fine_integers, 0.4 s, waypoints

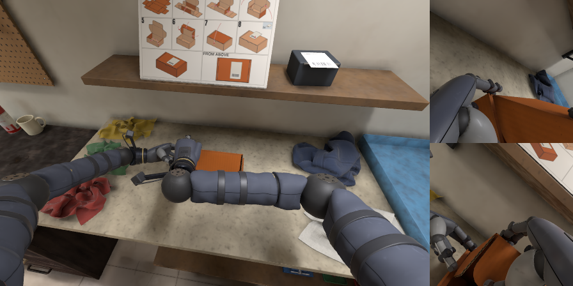R 525 162 993, 50 5 -86, 85 14 50, 53, tips 15 12 124, 24 81 126, 6 79 125, -10 40 65, -21 39 59. L 581 201 914, -27 -96 -10, -95 24 22, 96, tips 21 11 123, 23 -104 125, 6 -104 125, -10 -40 66, -21 -39 60. Base. Head 8 45. Camera 130 12 1464, 70 10 -71, 14 -99 0
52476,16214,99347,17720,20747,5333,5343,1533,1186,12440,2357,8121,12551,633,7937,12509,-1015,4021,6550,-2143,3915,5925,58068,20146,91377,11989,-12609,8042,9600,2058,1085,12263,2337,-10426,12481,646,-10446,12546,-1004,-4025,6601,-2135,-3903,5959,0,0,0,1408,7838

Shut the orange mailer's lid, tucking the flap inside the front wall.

52019,16211,97938,17714,20725,5341,2596,1492,2036,12385,2359,7242,12507,638,7330,12400,-1011,4017,6121,-2047,3917,5491,58578,20669,91319,11194,-12665,6004,9600,1550,1203,12328,2343,-10602,12457,518,-10114,12549,-1010,-4025,6603,-2066,-3917,5978,-1,0,-1,1405,7837
